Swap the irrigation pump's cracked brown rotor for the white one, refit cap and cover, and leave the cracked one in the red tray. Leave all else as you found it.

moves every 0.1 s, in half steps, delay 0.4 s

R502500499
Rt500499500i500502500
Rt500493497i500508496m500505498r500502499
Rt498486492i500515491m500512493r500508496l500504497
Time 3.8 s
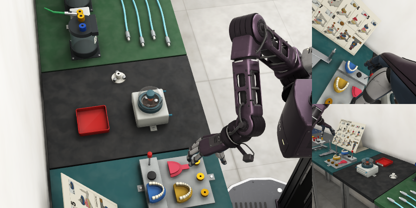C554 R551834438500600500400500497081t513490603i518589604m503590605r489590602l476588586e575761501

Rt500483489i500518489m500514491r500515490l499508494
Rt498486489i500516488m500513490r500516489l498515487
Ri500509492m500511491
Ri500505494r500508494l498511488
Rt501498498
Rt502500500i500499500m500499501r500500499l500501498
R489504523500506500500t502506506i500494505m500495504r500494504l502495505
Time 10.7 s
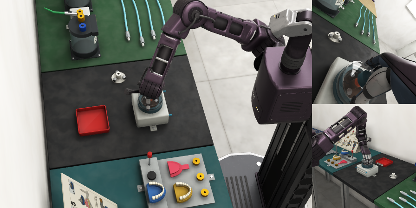C554 R510869523500600500515500599081t513488602i518590604m503587605r490583602l477583588e538782539

R502502499502372499500e514474549
R500502496501366497500t495509502i502493502r500499500e506494583
R500502496499366498500e507506605
R505502496497368499500e509526633
R506502495497366499500e516564665
R506504495497368499500e527600684
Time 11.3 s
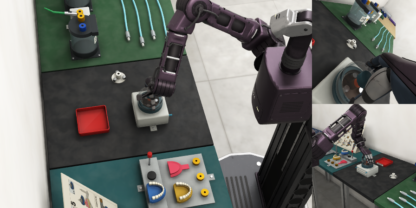C554 R510869524500600500465499594081t515488603i516590604m503586605r489582602l477583589e540778543

R505502497498368501500t501508502e545610671
R504502500500372500500t503508503m501497501r500498501e553578627
R504502500500390500500
R505504497500414500500
R505504497500428500500t500509502m500498500e515474504
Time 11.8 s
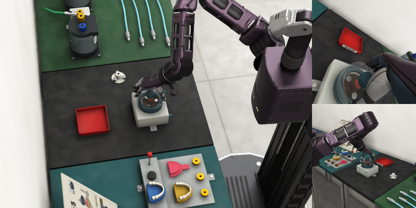C554 R509869523500600500402500521081t511489603i518590604m503586605r489582602l477583589e543788577

R504504500500434500500t501509503i500494502r500499500e507478497
R503504501500436500500e503506505
R502502499500436500500t502509503
R502502499502436499500
R502504499502436499500
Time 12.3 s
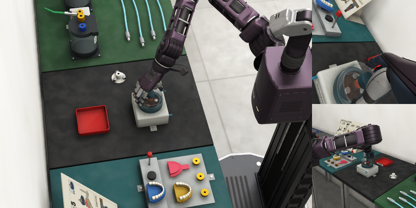C554 R510869523500600500427500431081t511488603i517590604m504586605r489582602l477583589e552795594

R502504499502422499500
R503504501499402498500
R502504499499386498500e451546452
R502504499500374500500
R502502499500396500500t500505502i500497501m500499501
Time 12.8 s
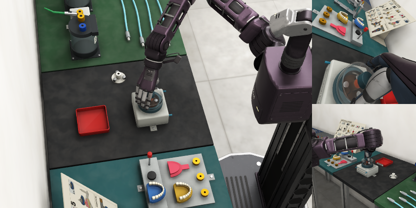C554 R509869523499600500472500404081t513488603i517589604m503586605r489582602l477583589e551802595

R502502499499444498500t499500500i499500500m500499500r500499500
R502498499500486500500t499498499i500502499m500502500r500502500l500502499
R502494499500506500500t499496498i500505498m500505500r500505500l500503498
R502484499501536502500t500492495i500509494m500512495r500515496l500511493e518480525
R502472499503578501500t500495497i501510493r500515495e539466550
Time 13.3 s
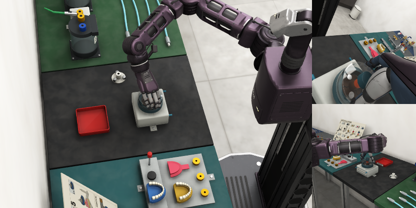C554 R510868523500600500557500418081t513487602i517589604m503586605r489582602l477583589e541812585

R502470499502610499500i500504497m500506496e558456568
R504480498500622500500r501504498
R504494498498614501500l499503498
R503498496498594501500i500499501e534444517
R502498495498580501500t500501499
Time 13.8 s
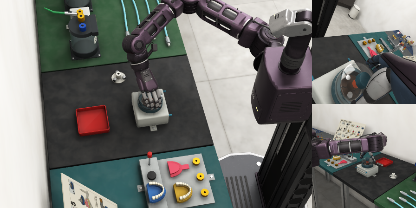C554 R509866523500600500542501409081t513480598i517597600m503596602r489594599l477590584e543809588

R503498496499572498500t500504501i500496502m500497502r500497502l500496503e511452490
R503500496499572498500t500512506i500487506m500489505r500488505l501485509e505492502
R501500497500574500500m500489504e497534512
R497498499499580503500i500489504m500489503r500489503e488550508
R497498499499592503500t500510502i500492501m500489501r500487501l500497502
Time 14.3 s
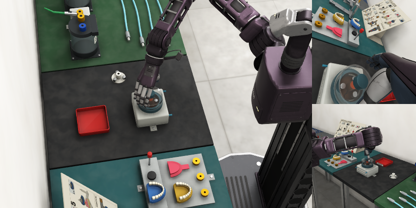C554 R510864524500600501457500410081t513480599i517598599m503598600r490598597l476595581e553796596

R498498496500608500500t500509501i500488500m500487500r500488500l500494503
R499498494500622500500i500489500m500488500r500489500l500485503e442466415
R500500496500626500500t500510500i500489500m500488500r500489500l500489502e446422375
R501500497503628501500t500510500i500489500m500488500r500489500l500488500e461392346
R502498499503628501500t500510500i500489500m500488500r500488500l500491499e482390330
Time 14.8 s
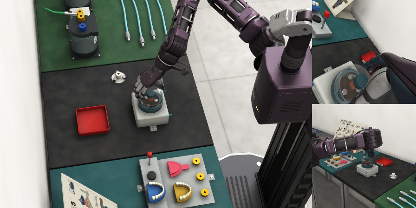C554 R510864524500600500411500455077t513493604i517582606m503583605r490583603l477581589e552800595

R501496502503630501500t500509500i500488500m500488500r500489500l500492500e498410331
R499496503503630501500t500510500i500494500m500495500r500494500e500452365
R500498500502602499500t500510500i500499500m500496500r500496500l500498500e498484410
R501500497500558500500t500500499i500497499m500499499r500494500l500495500
Rt501510497i500490497m500496498
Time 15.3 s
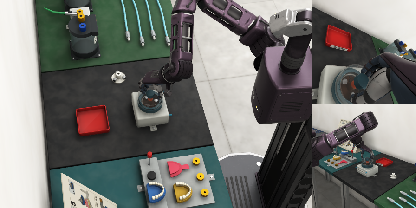C554 R510864523501600499416501554043t513508605i517565606m503564605r490564603l477563592e541783566

R504500498500500500500t502524492i500483495m500492497
R504498498500464500500t504538483i499477491m500488496
R503498496500418500500t505540479i499474489m501488495
R504498498500384500500i499472489m501485495r500497500l500497500
R504498498500372500500t503535482i501473489m501486495r500496500l500496500e517508607
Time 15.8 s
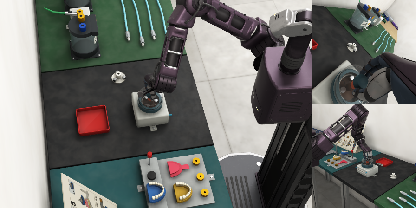C554 R509864524500600500470500596027t513518604i517558605m503558605r490554603l477555592e541777547

R504498498500370500500t502529488i500477493m501488497e514546648
R503500496499368498500t500521493i499482495m501490497e521588676
R503500496497370499500t500513496i499485496m501492498e535612674
R504500498498372501500t500508498i497489497m500493498e549590636
R504500498498384501500t500505499i499491498m500494499
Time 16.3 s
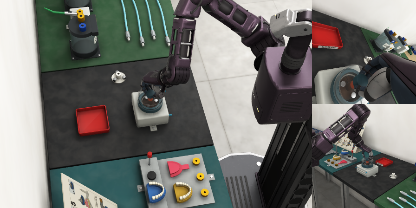C554 R510864523500600500417500556021t514523603i518557605m503556605r490550603l477552592e544775559

R504500498500402500500t500503499i500492498m500495498
R504500498500420500500t500502500i500493499m500496499
R504500498500426500500t500501500i499494499m500497499e509520518
R502500499499428498500t500502500e500554524
R503500501499426498500t500504499e493578523
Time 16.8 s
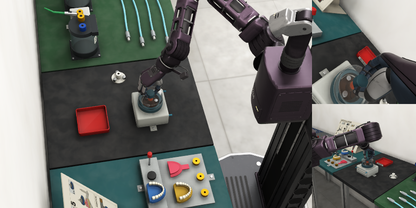C554 R510864523500600500408500462023t513521604i518557606m503556606r490548603l477550592e552794593

R503500501499424498500t500502500i500496499
R503500501499412498500t499501500
R502500499501394497500
R504500498500378496500
R504500498498372496500m501499500e437518423
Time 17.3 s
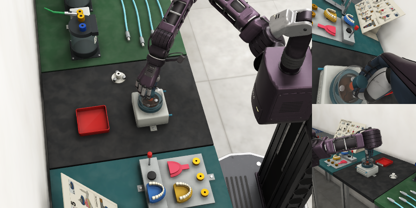C554 R509863523499600501458500409025t513518604i517556606m503555605r490548603l477550592e553801598

R504500498498400496500
R504500500499446498500e474490459
R504500500
Rt500501500
hold
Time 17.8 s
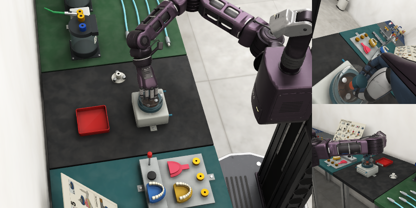C554 R509863523499600500545501411025t513518604i517557606m503555605r490548603l477550592e543811588

Rt501500500i500497500
R502498499502506499500t500501500i500499500
R502498499502520499500t500499500i500501500m500501500r500501500l500501500
R502498499500560500500t500497500i500503500m500504500r500504500l500504500
R503500501500600500500t500494500i500507500m500507500r500507500l500507500
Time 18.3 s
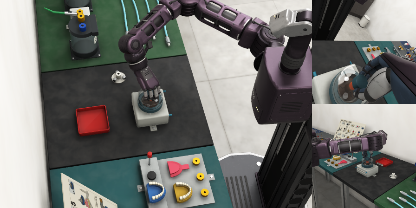C554 R510863523500600499565500424026t512518605i517557606m504555606r490548603l477550592e540810583

R503498501500622500500t500495500i500509499m500509500r500514500l499513500e559474569
R501498497498622501500t500499500i500507499m500506500r500512500l500512500
R502498495498606501500t501501500r500509500e543444531
R504498494497590499500i500499500
R503498496499580498500m500500499e519464507
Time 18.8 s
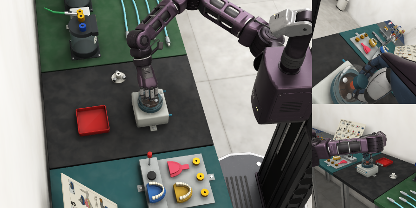C554 R510864524500600501535501406032t512515605i518560606m504559606r490552602l477554592e545809590

R503498496499580498500e509504509
R501500497500584500500i500499500e498534510
R497498499499586503500
R497498499501598502500
R498498496501614502500
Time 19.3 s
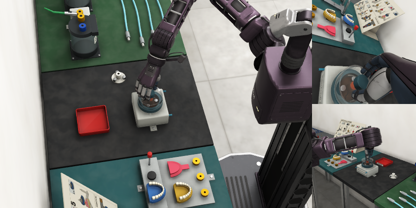C554 R510863523500600500451500413038t513514605i518565605m504565606r490565603l477566592e554798597

R499498494500626500500e441460413
R499498494500628500500e444416376
R501498497503630501500e459386347
R502498499503630501500t500503500i500497500m500498501r500497500l500499500e481386332
R501498502503630501500t500505500i500495500m500496501r500494500l500496500e500404330
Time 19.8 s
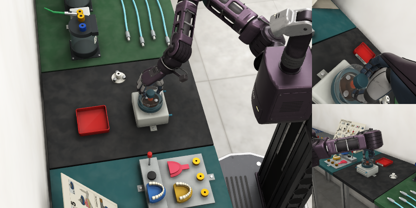C554 R510863523501600500401501484038t513514605i518564605m504564605r490565603l477566592e549802593

R499496503503630501500t500505500i500495500m500495500e504440354
R500496500501598502500t500505500i500494500m500494500r500495500l500497500
R501498497500552500500t500505500l500496500
R502502499500484500500t500503499i500497499m500499499r500496500l500494500
R502500499500422500500t501510497i500494498m500498499e516480530
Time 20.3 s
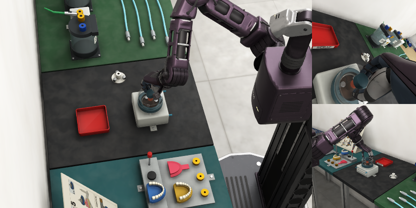C554 R510864523500600500440500580032t513517605i518561606m504562606r490561603l477563592e541779558

R504498498500382500500t502518494i499490497m500497498e523482567
R504498498500370500500t501520493i499489497m500496498e519504606
R504498498500370500500t500520494i499488497m500494498r500498500l500498500e513550651
R504498498500368500500i500487497e520594679
R502498499498368501500t499518495e535622678
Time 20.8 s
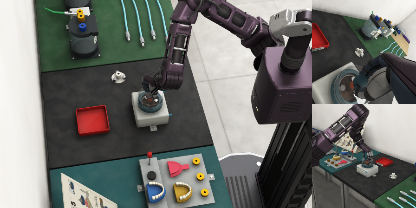C554 R509864523500600500440500580024t514521604i518558605m504558605r490555603l476557592e542776550

R500498500498370501500e549604643
R500498500499384503500
R502498499499404503500t499515495i499489497
R501500497500418500500t498514496m501495499
R499498498500422500500t499513496i500490497e509512514
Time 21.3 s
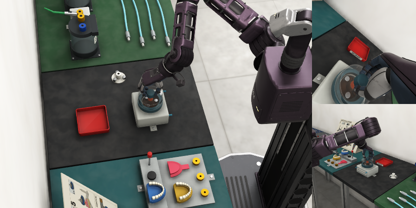C554 R510863523501600500402501482023t514523604i518559605m503558605r490553603l476555592e547789584

R499498498498422501500t499512496i500491498e501542515
R499498498498420501500m500496499e494564516
R499498498500416500500t500514496
R501500497502402499500t500517496i499491498m500496499
R501500497500386500500t500517495i499490497
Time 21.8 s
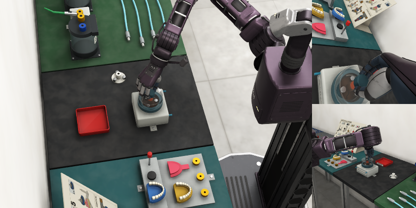C554 R510863523500600501442501418023t513522604i518558605m504558605r490553603l476554592e554797597

R501498497500374500500e442530437
R500498496500376500500t499513496i500492498e442506423
R502498495500416500500t500505499i500497500m500499500
R502496495500470500500t500499500i500501500m500501500r500501500l500501500e487488477
R503498496502538499500t499497500i500503500m500504500r500503500l500503500
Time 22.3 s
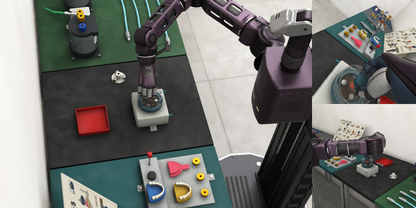C554 R510863524500600500520500402023t513522604i517558605m503558605r490553603l476554592e548810595

R504498498503590501500t498496500i500505500m500506500r500506500l500506500
R504500500503618501500t498495500i500506500r500511500l500511500e560474571
R504498500500622500500t499495500i500504500m500503500
R503498496500610500500t499497500e545448534
R502498495498592501500t500499500m500501500
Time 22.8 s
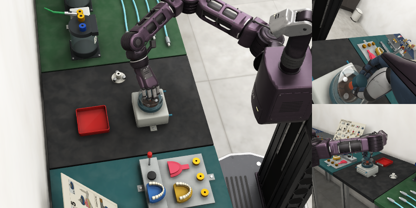C554 R509863523500600500547500412029t514518604i518560605m503560605r490555603l476556592e542810586

R503498496498582501500e520460506
R504498498499580498500t500501500e511496508
R502498499500584500500e500528509
R499498498500588500500
R496498497499598503500
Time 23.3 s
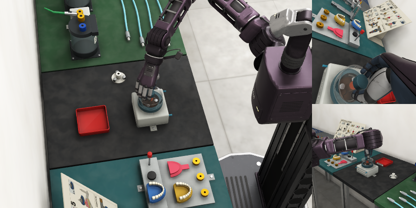C554 R510863523500600500459500409038t513514604i518565605m503564605r490565603l476566592e553800597

R498498496501614502500
R499500494500624500500e442464415
R500500496500628500500e444422381
R501498497501630502500e458390350
R500498500503630501500t500501500i500498500m500499500r500498500e479386333
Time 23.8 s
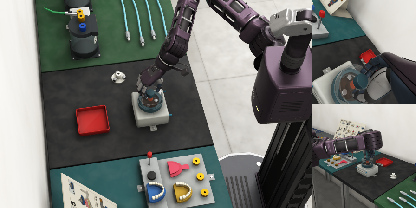C554 R510863524500600500408500461037t513515604i518565605m503564605r490565603l476566592e552802596

R500498500504630500500t500505500i500495500m500495500r500494500l501497500e498400326
R499496503503630501500i500495500e504436350
R500496500501604502500t500505500i500495500m500495500r500494500l500497500
R501498497500560500500t500504500i500495500m500496500l500497500
R502502499499492498500t500502500i500498500m500499500r500495500l500492500e503496496
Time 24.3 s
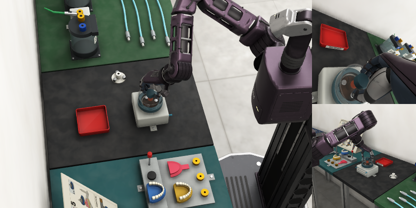C554 R510863523500600499422501562036t513515604i518564605m503564605r490564603l476566592e541784567

R502500499500428500500t501509498i499494499m500498499e517480527
R504498498500384500500t501517494i499491497m500497498
R504498498500370500500t501521493i500489497m500495498e518502604
R504498498500368500500t499521493i500487496m500493498r500499500l500499500e512550651
R504498498498368501500t499519494i500486496r500498500l500498500e517592682
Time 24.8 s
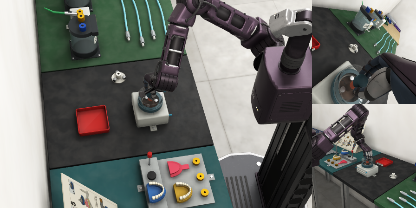C554 R509863523500600500460500591026t513520605i518559606m503558605r490556603l477559592e541777548

R502498499498368501500m501492498e534620681
R502498499498370501500e548604645
R502498499501380502500t500518495i499487497m501493498
R501498497501398502500t499516495i499488497
R501498497498414501500t499515495i499489497m500494498
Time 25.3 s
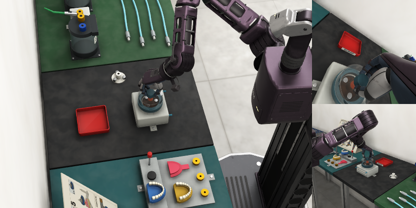C554 R510863523501600500402501518023t514523604i518559605m503558605r490553603l477555592e545783575

R499498498498422501500t499512497i500491498e510518517
R499498498498422501500t500511497i500492498m501495499e500550520
R499498498500420500500m501496499e491566513
R499498498500416500500t500511497i500493498
R501500497500404500500i500494499
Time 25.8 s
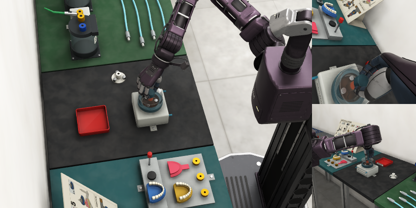C554 R510863523500600500432500426023t512522604i517558605m503558605r490552603l477554592e554795596

R503500496500388500500i500493498
R503500496500374500500t500513496e442530437
R503498496498374501500i499492498e438506421
R503494496498418501500t501515496i499492498m500495498
R503490496500472500500t501517495i499490497m500494498
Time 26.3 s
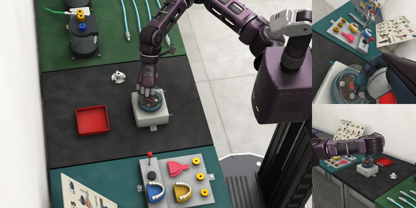C554 R510863524500600501499501400024t512522604i518558605m504558605r490552603l477554592e551808597

R504490498t502519494i499489497m500493498
Rt502520494i499488497r500499500l500499500
hold
Rt502519494
Rt501517495i500489497
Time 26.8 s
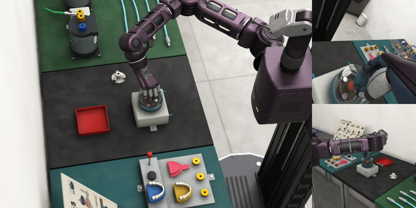C554 R509862523500600499562499421023t512522604i518558605m503558605r490552603l477554592e541811584

R504492498500506500500t502519494i500488497m500492497
R504476498500518500500t502520493e510480511
R502458499500528500500t502521493
R504446498501536502500i499487496
R504450518500542500500
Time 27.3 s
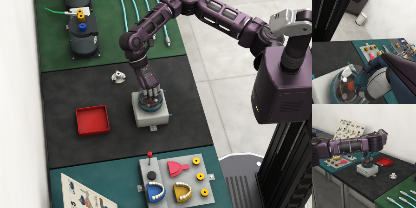C554 R510861523500600500560499420023t512522604i518558605m503558605r490551603l477553592e541810584

R507466557500550500500
R507490594500564500500e580500586
R511516617500578500500e603514597
R512542620500586500500e611530591
R512562614500592500500e612540578
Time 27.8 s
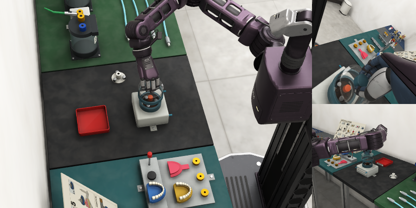C554 R510851526500600500536500407022t512522604i518558606m503558605r490551603l477553592e545805590

R509580595502590499500
R507596567502582499500
R504596540500564500500
R504576518500540500500
R502546504500518500500
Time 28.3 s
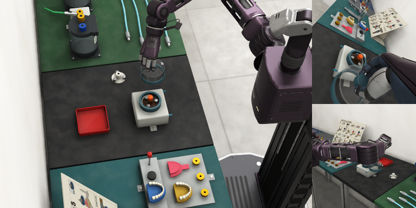C554 R512858551500600500475500403022t512522604i518558605m502558605r490551603l477553592e569809611

R502520499
hold
hold
Rt502517495i499490497m501494498
R499498498t501506499i500496499m500498499
